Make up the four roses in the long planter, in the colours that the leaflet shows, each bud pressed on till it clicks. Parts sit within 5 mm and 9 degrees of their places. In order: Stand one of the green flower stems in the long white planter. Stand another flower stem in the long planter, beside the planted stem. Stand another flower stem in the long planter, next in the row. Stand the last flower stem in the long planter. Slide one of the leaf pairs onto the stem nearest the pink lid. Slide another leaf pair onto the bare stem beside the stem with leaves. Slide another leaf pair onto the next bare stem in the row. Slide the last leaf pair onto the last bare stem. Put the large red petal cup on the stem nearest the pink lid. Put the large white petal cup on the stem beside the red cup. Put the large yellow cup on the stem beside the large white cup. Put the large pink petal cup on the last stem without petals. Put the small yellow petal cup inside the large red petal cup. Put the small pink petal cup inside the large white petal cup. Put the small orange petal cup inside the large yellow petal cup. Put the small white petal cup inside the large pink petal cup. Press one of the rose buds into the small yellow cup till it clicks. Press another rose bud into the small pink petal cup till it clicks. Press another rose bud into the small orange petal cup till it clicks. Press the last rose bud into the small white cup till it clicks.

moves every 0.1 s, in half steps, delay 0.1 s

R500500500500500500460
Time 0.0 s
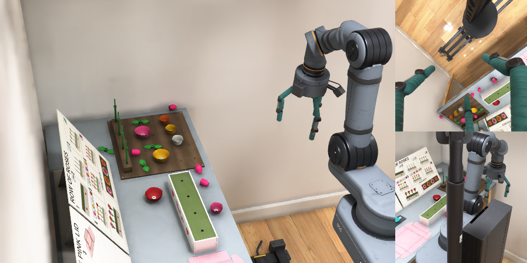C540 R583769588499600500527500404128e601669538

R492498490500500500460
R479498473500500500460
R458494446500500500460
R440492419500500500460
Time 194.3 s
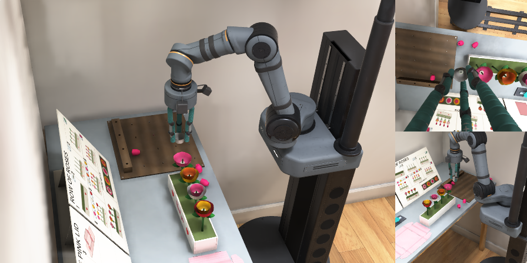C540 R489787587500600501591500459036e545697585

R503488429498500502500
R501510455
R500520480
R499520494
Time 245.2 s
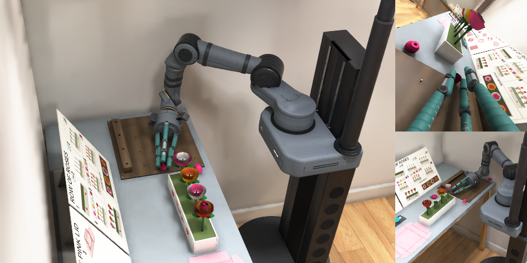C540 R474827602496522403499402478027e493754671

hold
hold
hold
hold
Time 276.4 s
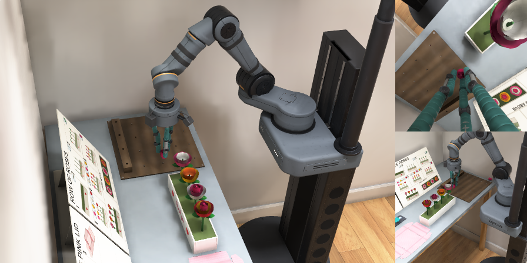C540 R476808601499600499530500404022e519701624

R516408465
R526414448
R537424424
R545434405
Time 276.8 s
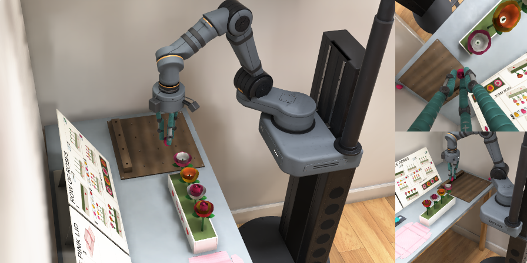C540 R481789590499600500530500404022e527696621

R552448393e514500456
R552462391
R551482396
R545500407
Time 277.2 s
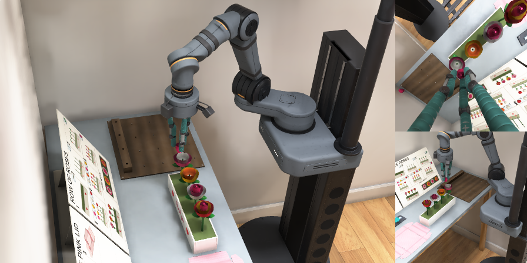C540 R493781565500600501530501405022e530696611

R529522441
R514536472
R506534493
R500522500
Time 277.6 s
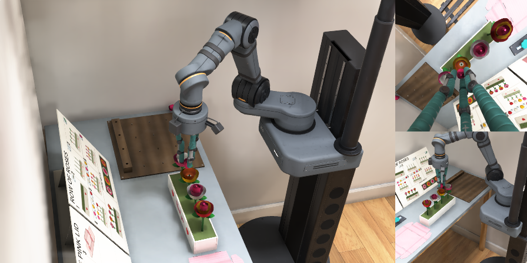C540 R496787559500600501530501405022e529698605

R500510500
hold
hold
hold
hold
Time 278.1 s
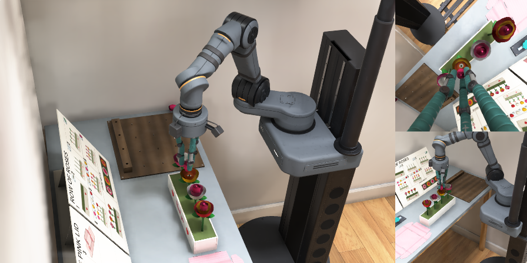C540 R496788560500600500530500405022e529698605

R500502498
R505506497
R507508497
R507508497
R507508497
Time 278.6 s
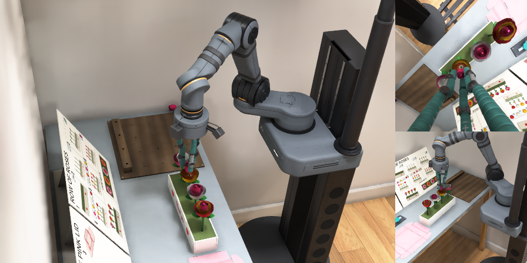C540 R497789559500600500530500405022e529698605

R504510499
R502512498
R500512498
R500512500
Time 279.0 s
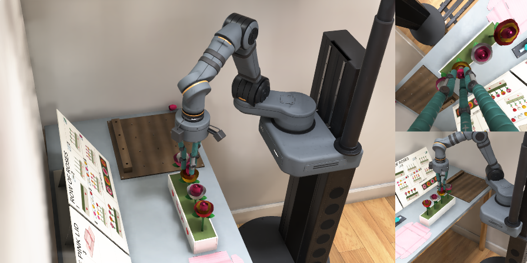C540 R498792558500600500530500405022e529698604

R500510500
R500508500
hold
hold
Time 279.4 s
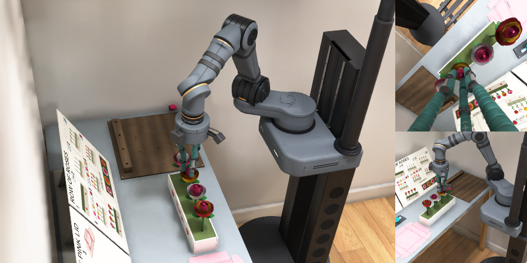C540 R498793559500600500530500405022e529698604

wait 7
R500504500
R500506500
R500508500
R500510500
R500512502
R500514502
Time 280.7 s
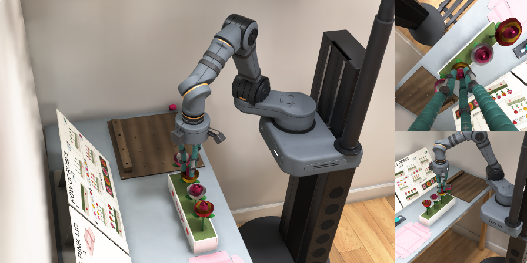C540 R498793558500600500530500405022e529698604

R500516500
R498516500
R498502500
hold
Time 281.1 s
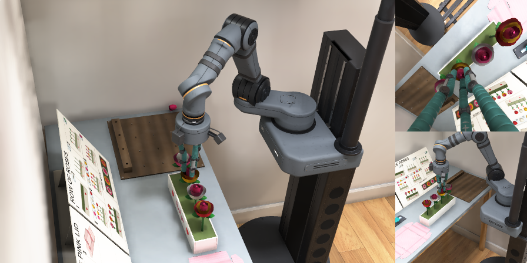C540 R498794559500600500530500405022e529699604

hold
hold
hold
hold
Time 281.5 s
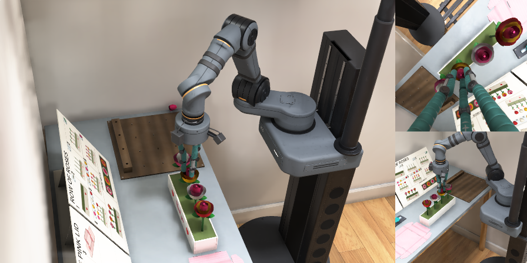C540 R498794558500600500530500405022e529699604

R500502500500500500510
R500502500500500500508
hold
hold
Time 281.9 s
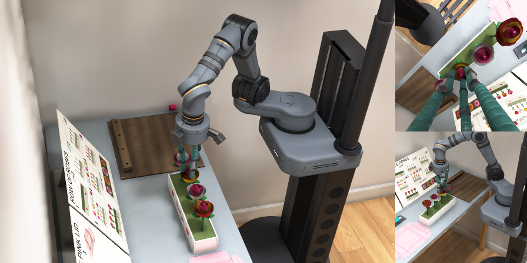C540 R498794559500600500530500405031e529699604

hold
hold
R500478500
R499456504
R496440526
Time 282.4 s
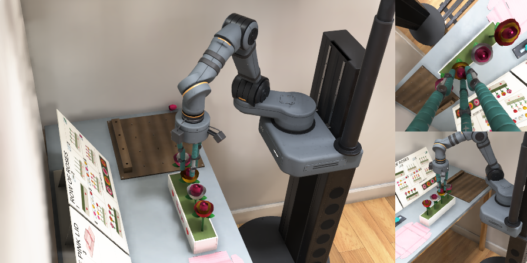C540 R498789559500600500530500405031e530698605

R493442552502498500517
R488468585504496501500
R486502612504494501500
R485518624504492501500
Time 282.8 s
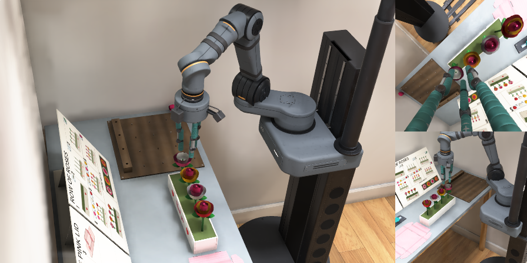C540 R495783579499600501533502406046e534694617

R487520624504492501500
R486520622506494501500
R486520622506494501500
R486520622506492499500
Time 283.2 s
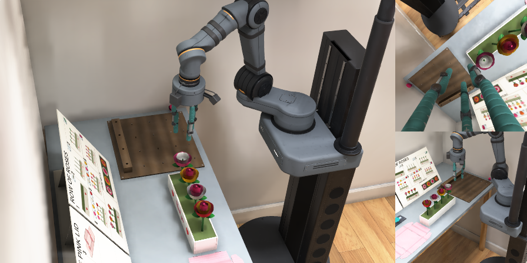C540 R492787602497600503538504408047e539693631

R486520622504492501500
R486520622504494501500
R486520622506494501500
R486520620506494501500
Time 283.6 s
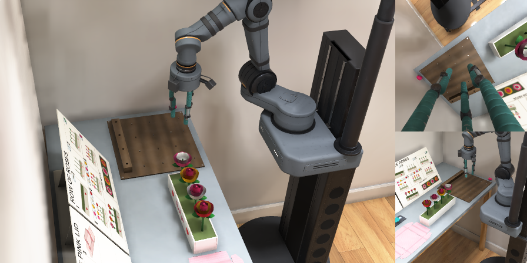C540 R489792631497600506543507410047e542693641

R486520620506492501500
R486520622506492501500
R486522622503494503500
R485528615503494503500
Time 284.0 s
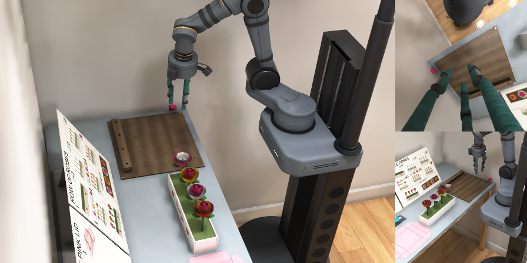C540 R486796654496600508548509413048e541694650

R487538608e478516546
R489552590504496501500e470522545
R490562574
R491568561
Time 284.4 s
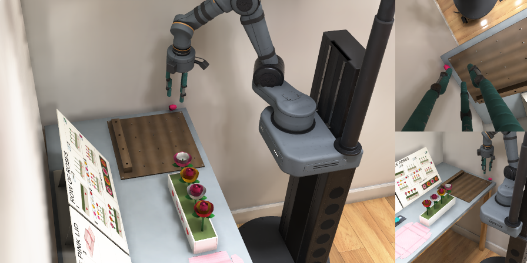C540 R484807675495599509550510414047e534699660

R491568551
R494558538
R494546525
R494538517
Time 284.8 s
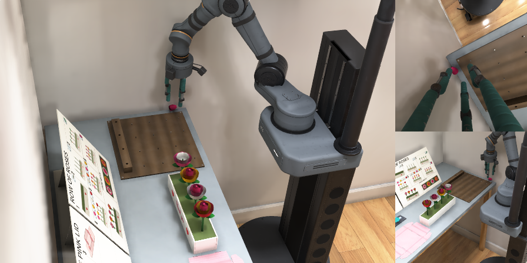C540 R483820684495599510550511414047e527704666

R493532515
R496526511
R498518508
R500508502
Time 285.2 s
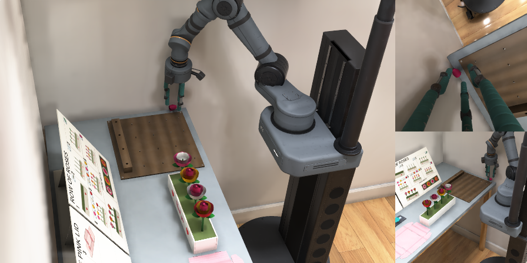C540 R482825686495599510550511414047e523708668

R500502500
hold
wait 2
R500502502
R498506502500498500500
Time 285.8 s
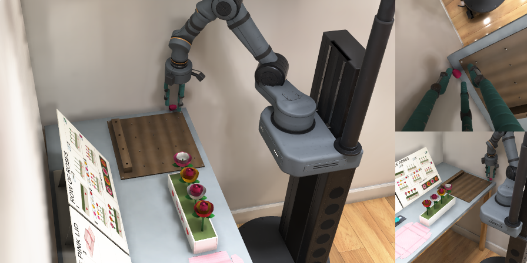C540 R482826687494599510550511414047e523708668

R497510503
R499510504
R499510504500498500500
R499512504
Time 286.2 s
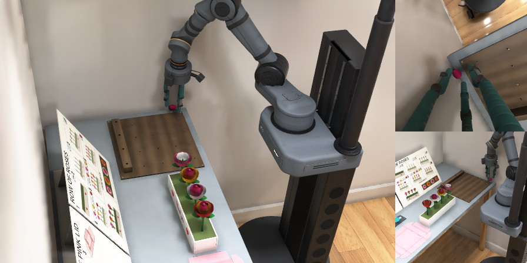C540 R482827687494599510551511415047e522709669

R499512504
R500510502
R500510502
R500498500
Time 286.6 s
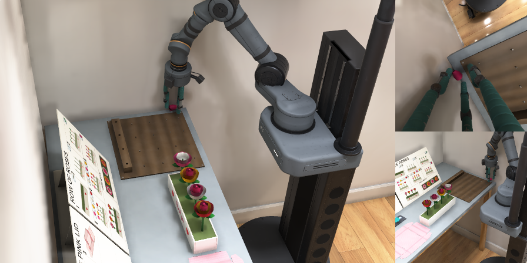C540 R481830688494599510552512415047e520710670

R500494500
hold
hold
hold
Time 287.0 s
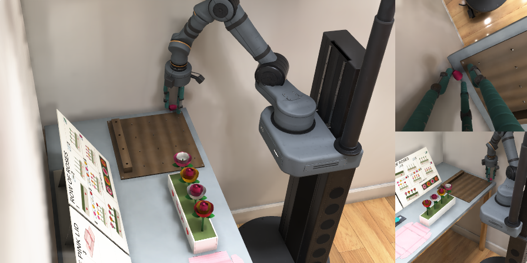C540 R481829688494599510552512415048e521710670

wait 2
R500504500
R500508500
R500508500
R500508500
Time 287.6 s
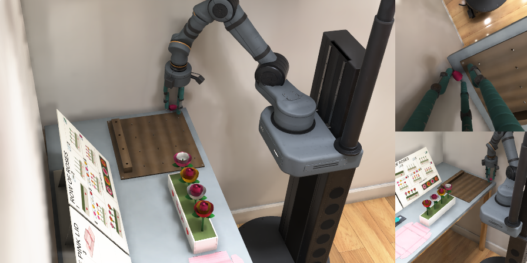C540 R481830688494599510552511415047e520711670

R500510500
R500510502
hold
R500500500
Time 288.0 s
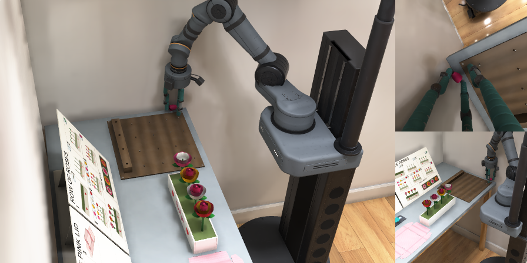C540 R481832688494599510552511415047e519711670

hold
hold
hold
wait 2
R500500502500500500484
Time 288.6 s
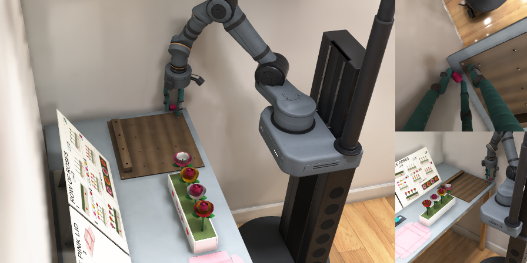C540 R481832688494599510552511415047e519711670

hold
hold
hold
hold
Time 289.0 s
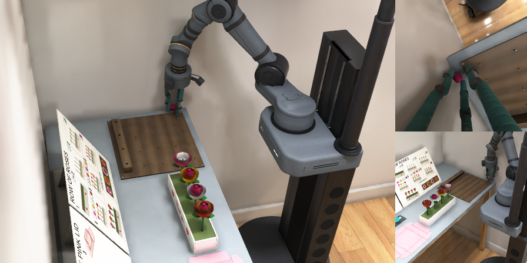C540 R481832688494599510552512415036e519711670

hold
hold
R500500500498500502506
hold
hold
